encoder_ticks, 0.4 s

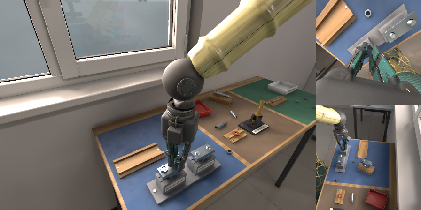R joints 146 10 48 123 -42 -48 116, 514 62 105, -2 0 -100, -70 -71 1, 15. Torso joints 476. Camera 238 228 465, 80 -31 -51, -36 -93 -1
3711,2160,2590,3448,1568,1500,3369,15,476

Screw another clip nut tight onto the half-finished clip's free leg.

3713,2163,2591,3451,1564,1503,3367,28,476
